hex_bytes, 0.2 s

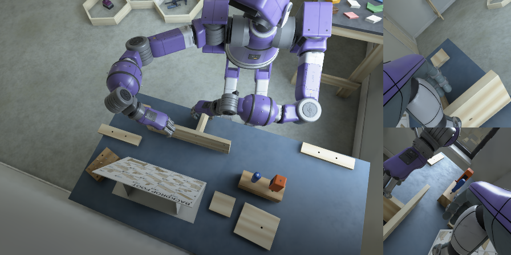R -182 867 396, 1 100 -2, 97 -1 -24, 44, tips 15 17 125, 22 76 125, 4 76 125, -12 77 122. L -20 1018 520, -6 100 -3, 89 4 -46, 44, tips 15 -17 124, 21 -76 125, 4 -76 126, -13 -76 122. Base. Camera 1194, -7 91 41, 100 8 0

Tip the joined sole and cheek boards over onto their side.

8008008008008008008B280080080080080080080080080080080080080479E8208198807E989F800800800800800800800800800800800800800800800
